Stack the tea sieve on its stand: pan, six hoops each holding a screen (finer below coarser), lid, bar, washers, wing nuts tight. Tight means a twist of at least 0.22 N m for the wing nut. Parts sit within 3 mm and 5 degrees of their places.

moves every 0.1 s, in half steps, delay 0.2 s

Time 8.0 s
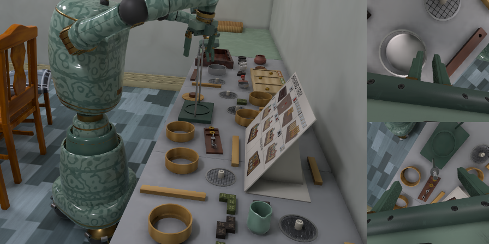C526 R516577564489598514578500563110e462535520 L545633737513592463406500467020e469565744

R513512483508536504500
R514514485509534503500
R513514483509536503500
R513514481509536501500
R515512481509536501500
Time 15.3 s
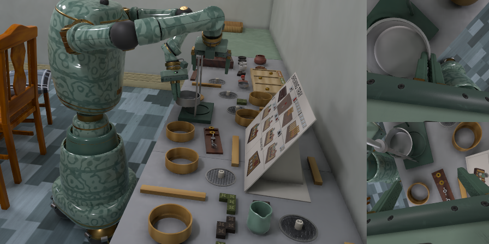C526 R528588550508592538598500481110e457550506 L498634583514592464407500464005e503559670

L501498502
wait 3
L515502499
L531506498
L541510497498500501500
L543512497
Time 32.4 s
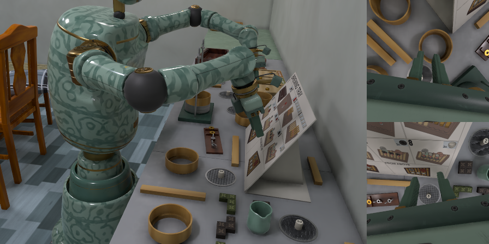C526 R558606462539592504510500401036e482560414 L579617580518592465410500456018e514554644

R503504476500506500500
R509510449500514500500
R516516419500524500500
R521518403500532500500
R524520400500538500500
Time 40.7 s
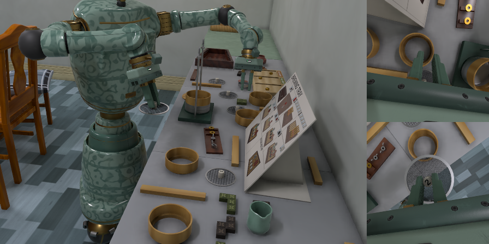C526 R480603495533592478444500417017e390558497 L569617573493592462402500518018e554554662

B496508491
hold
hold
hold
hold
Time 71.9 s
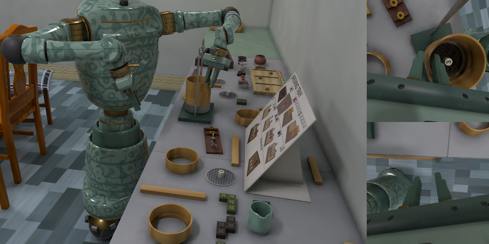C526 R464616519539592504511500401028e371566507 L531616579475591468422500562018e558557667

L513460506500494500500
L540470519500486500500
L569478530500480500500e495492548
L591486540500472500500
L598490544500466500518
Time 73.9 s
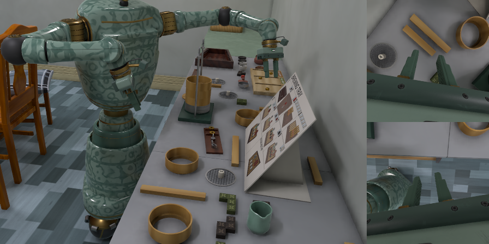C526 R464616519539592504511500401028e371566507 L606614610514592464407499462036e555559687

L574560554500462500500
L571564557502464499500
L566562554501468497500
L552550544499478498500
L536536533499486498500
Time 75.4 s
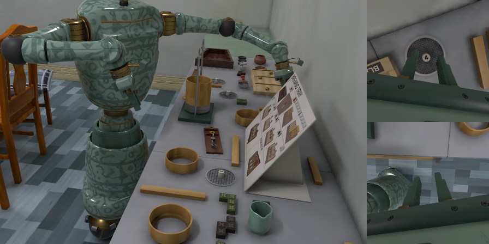C526 R464616519539592504511500401028e371566507 L635643632529592475435500424036e557572678

L500512500
hold
hold
L498498501500500500464
hold
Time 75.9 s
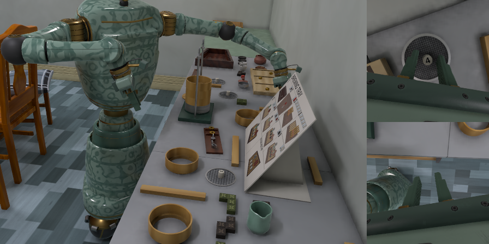C526 R464616519539592504511500401028e371566507 L635650632530592474435500424036e557575676

L501500502
hold
hold
hold
hold
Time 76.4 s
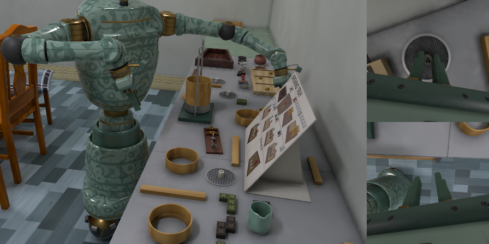C526 R464616519539592504511500401028e371566507 L635650632530592475435500424017e557575676

L498476501
L497450499500504500500
L490422495500518500500e498458520
L479408488500532500500
L466412480500538500500
L453428473501540502500
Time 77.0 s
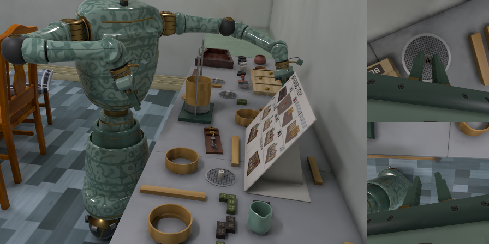C526 R464616519539592504511500401028e371566507 L634638631528592472429500430017e557570679

L445446465501542502500
L440460463500542500500
L437470462500540500500
L437476462499540503500
L438482463499542503500
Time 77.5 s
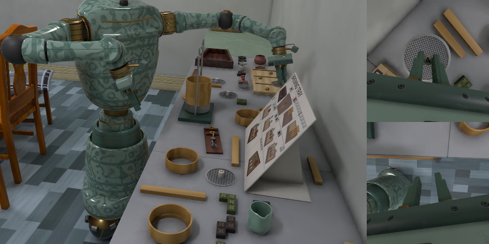C526 R464616519539592504511500401028e371566508 L621623623517592465408501460017e555563686

L438482465500540500500
L441482467500540500500
L441482467501540502500
L441482469501540502500
L442480470500540500500
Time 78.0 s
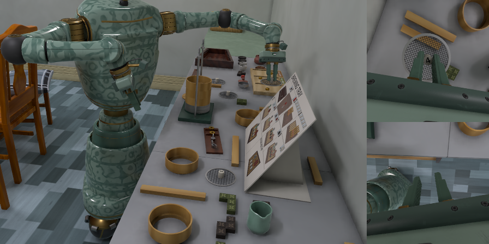C526 R464616519539592504511500401028e371566508 L605618613502592461400501496017e555562687

L443480474498540501500
L443480474498540501500
L446480476500540500500
L446478476501540502500e504484480
L444476476501540502500e503480478
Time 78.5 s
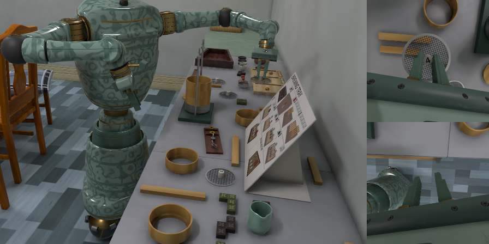C526 R464616519539592504511500401028e371566508 L590613605488592463405501532017e555560685

L445476478500540500500
L445476478500540500500
L445476480500540500500
L445474480500540500500
L443472481501540502500
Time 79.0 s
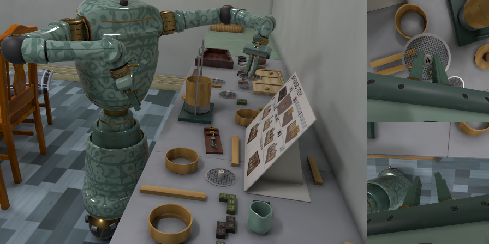C526 R464616519539592504511500401028e371566508 L576607599475592470423501564017e556556680

L441474481501540502500
L441476481500540500500
L438478482500540500500
L434480484500540500500
L432486484500540500500
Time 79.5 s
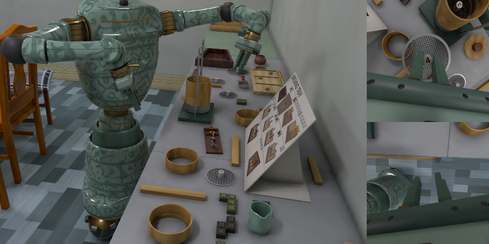C526 R464616519539592504511500401028e371566508 L561601593466592481452500587017e557552673

L430490485501540502500
L424496487501540502500e499486465
L421504490500540500500e499488465
L418516493500540500500e498492467
L418524493501538502500
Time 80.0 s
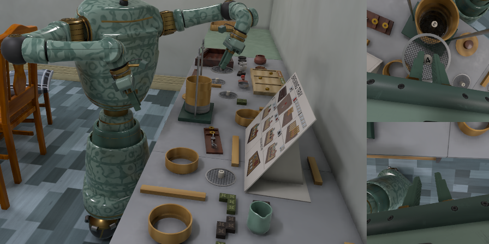C526 R464616519539592504511500401028e371566508 L542598589462592495487500599017e556548664

L429524496501530502500
L445518499500520500500
L471508501498510501500
L490502501
hold
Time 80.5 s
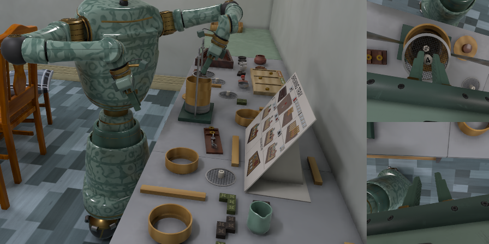C526 R464616519539592504511500401028e371566508 L524603587462592505514500599017e556548656

hold
L488510502
L477522506
L480526504
L490526503
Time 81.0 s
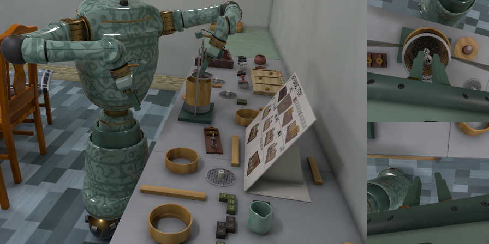C526 R464616519539592504511500401028e371566508 L522605587461592505514500599017e556549655

L496532501
L499536503
L501534502
L501528502
L501516502
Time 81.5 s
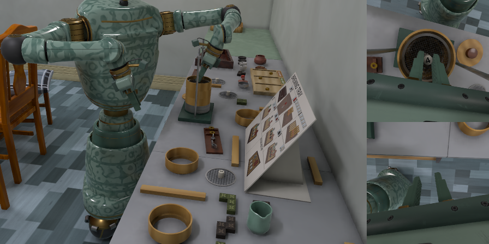C526 R464616519539592504511500401028e371566508 L520614588461592505514500599017e557553655

hold
L500502500
hold
L500500500
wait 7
L500500500500500500511
hold
hold
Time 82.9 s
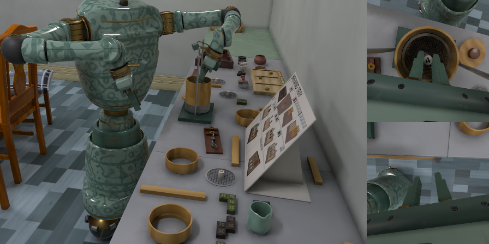C526 R464616519539592504511500401028e371566508 L520616588461592505514500599017e557555655

hold
L499498503
L499484503
L500464500
L504452499
L510452499500500500492
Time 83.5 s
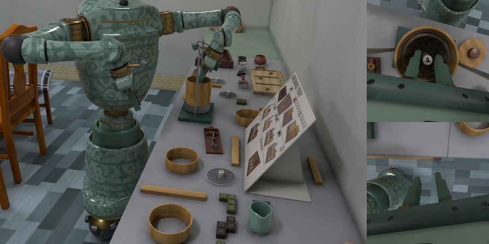C526 R464616519539592504511500401028e371566508 L520616588461592505514500599028e557554655

L535458499500498500500
L568468497500494500500
L591488496500490500500
L601512494500490500500
L601536494500488500500
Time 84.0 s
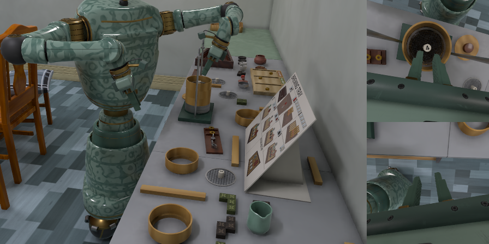C526 R464616519539592504511500401028e371566508 L528605587461592504512501599020e556549657

L597556494501488497500
L590568494501488497500
L586574493499488498500
L582576492499488498500
L580578493499490498500
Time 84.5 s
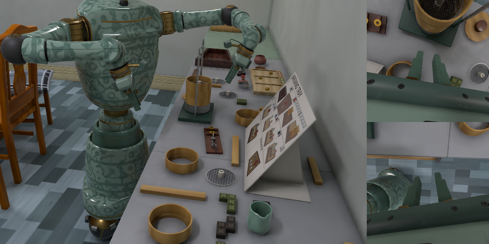C526 R464616519539592504511500401028e371566508 L554614586460592501502500600020e557554655

L568568495499492498500
L551552496499494498500
L530530496
L512514498
hold
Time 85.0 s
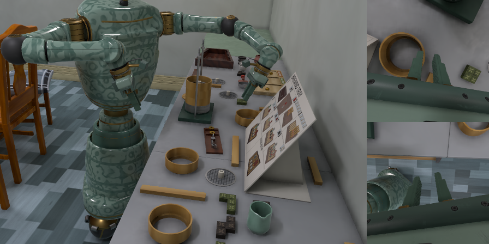C526 R464616519539592504511500401028e371566508 L572632585460592497493500600020e557564646

hold
L501502502
L500514500
L497532499
L497546499
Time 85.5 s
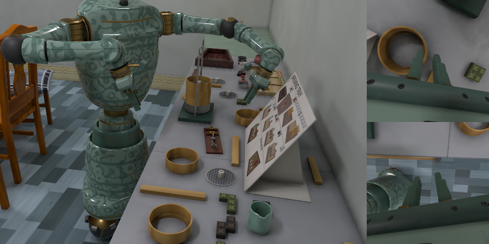C526 R464616519539592504511500401028e371566508 L574635585461592497493500600020e556566645

L500552500
L500544500
L498530501
L498514501
hold
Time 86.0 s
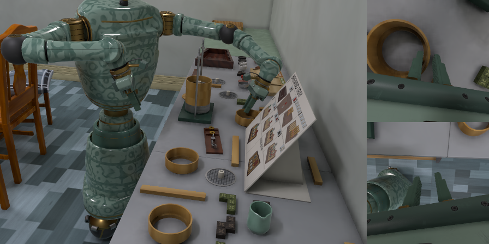C526 R464616519539592504511500401028e371566508 L574646585461592497493500600020e555572642

hold
L500498500500500500480
hold
hold
hold
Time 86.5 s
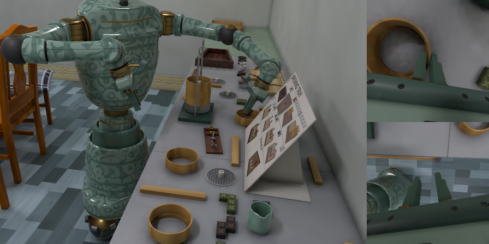C526 R464616519539592504511500401028e371566508 L574647585461592497493500600004e555573642

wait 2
L499478503
L498452501500498500500
L491424497500486500500
L482406491500474500500
L476402485500466500500e507444540
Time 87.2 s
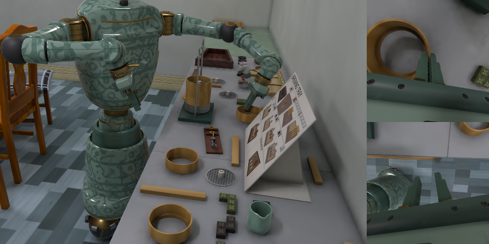C526 R464616519539592504511500401028e371566508 L574641585461592497491500600004e556570643

L470408478500464500500
L467418469500462500500
L467422462500462500500
L462424455500462500500
L459426452500464500500
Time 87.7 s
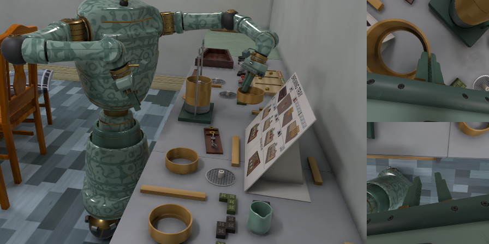C526 R464616519539592504511500401028e371566507 L567617578465592485460500592004e557558652

L462440462500472500500
L469458474498482501500
L482478489
L493492498
L498498501
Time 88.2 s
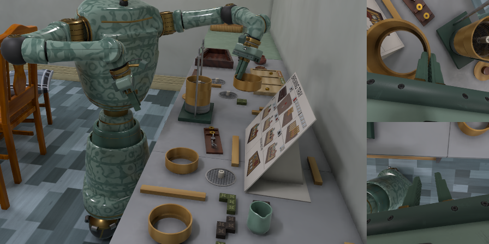C526 R464616519539592504511500401028e371566507 L558602568470592476439500579004e556551651

L498500501500500500500
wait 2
L501498502
B499496506
B497490517
B496482531
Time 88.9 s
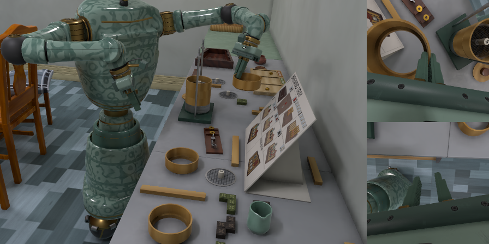C526 R464616519539592504511500401028e371566507 L558602568469592476439500579004e556551651

B495475542
B493469553
B492463562
B492459569
B492456574
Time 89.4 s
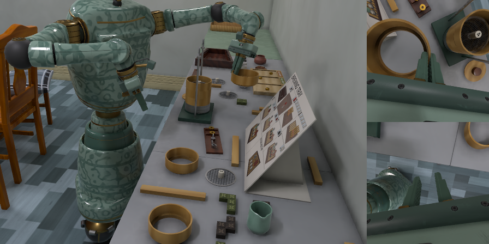C526 R471616520538592510525500403028e379566497 L556602583473592472428500569004e545551662

B491454578
B491453579
B491453578
B491455575
B492459570
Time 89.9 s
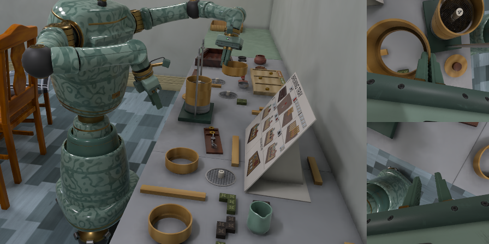C526 R482616525534592520551500414028e400566478 L547602609482592466412500547004e515551682

B493463562
B493468553
B494475543
B496482532
B497489519
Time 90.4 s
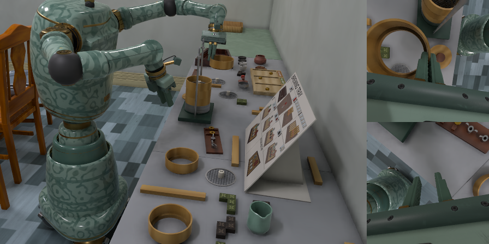C526 R491616532528592527569500428028e422566467 L534602628490592462403500525004e485551692

hold
hold
hold
hold
hold
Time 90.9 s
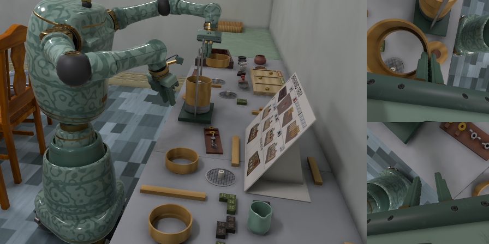C526 R492616533527592528572500431028e429566465 L531602631492592462402500521004e476551694

L505478490
L512456479
L519432467
L524416457
L524410446
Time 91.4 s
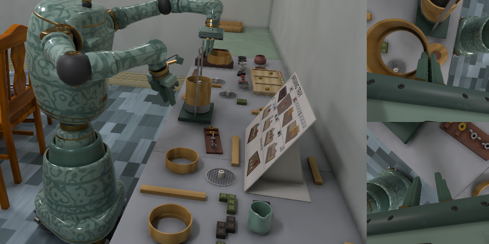C526 R492616534527592528572500431028e428566465 L533596629492592462402500521004e477549691

L519414435499498498500
L511426423499490498500
L501440413499482498500
L490458404500478500500
L480474399500476500500
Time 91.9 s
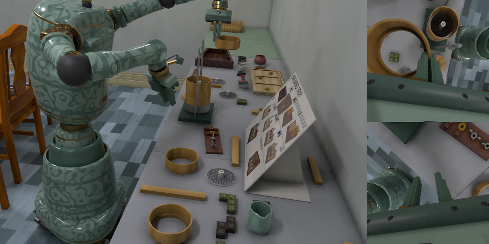C526 R492616533527592528572500431028e428566465 L538575612494592462401500516004e481539672

L467494404499474498500
L452510417499472498500
L436528439499472498500
L425542457499472498500
L419558476500472500500
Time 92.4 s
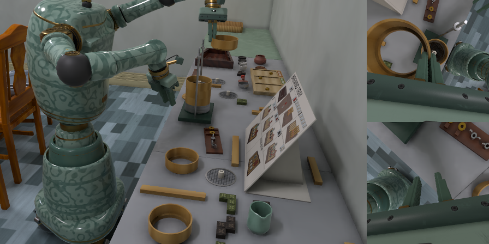C526 R492616533527592528572500431028e428566465 L530572588503592462400500493004e482535661

L420568488498472501500e499510536
L434580496498474501500
L451584499500478500500
L471574501501484502500
L488554502501490502500
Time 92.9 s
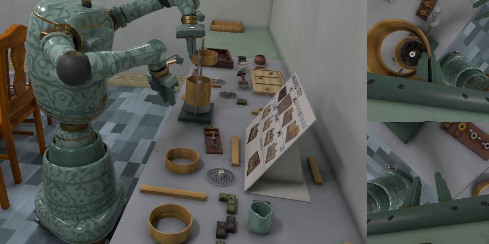C526 R492616533527592528572500431028e428566465 L511589582513592463405501469004e481538670

L496528501
L498508501
hold
hold
L503512501498498501500
L505526503
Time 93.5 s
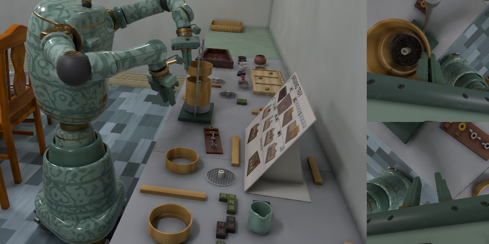C526 R492616533527592528572500431028e428566465 L509599582514592464407500464004e483542671

L503530503498500501500
L501524504
L501520502
L501518502
hold
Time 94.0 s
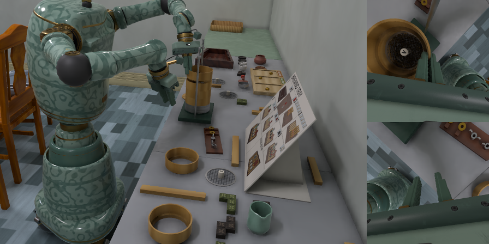C526 R492616533527592528572500431028e428566465 L510605582514592463407499463004e484546672

hold
L498500501
hold
L498500501500500500515
hold
hold
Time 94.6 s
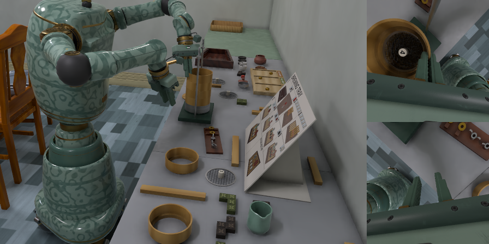C526 R492616533527592528572500431028e428566465 L510607583514592463407499463004e484547672

hold
L500494500
L500476500
L498458501
L496452508
L492458520500498500500
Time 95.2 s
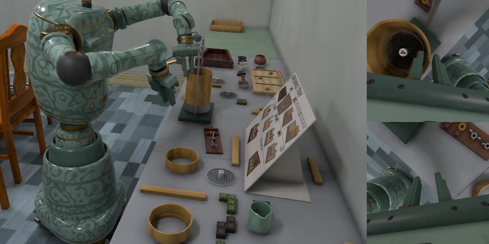C526 R492616533527592528572500431028e428566465 L510606583514592463407499463019e484547672

L481464546500494500500
L474470574500492500500
L480478593500490500500
L492492599501488502518
L517508598501488502500
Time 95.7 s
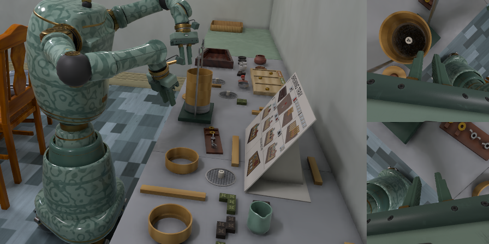C526 R492616533527592528572500431028e428566465 L507595592516592463408499460019e479541681

L541520594500486500500
L561530585500484500500e475520546
L573536575502484499500
L580540566502484499500
L581546562502484499500
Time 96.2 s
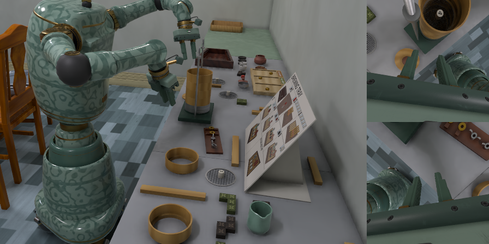C526 R492616534527592528572500431028e428566465 L513598616520592465414499449037e470546700

L582550558500482500500
L582554553500482500500
L581558549501484497500
L581560547501484497500
L579564544501484497500
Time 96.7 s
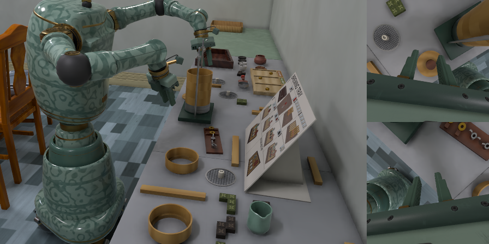C526 R492616533527592528572500431028e428566465 L534611633524592469423498437037e471553702

L578566540501486497500
L578566538499488498500
L575564537499488498500
L560552529501490497500
L544536517501494497500
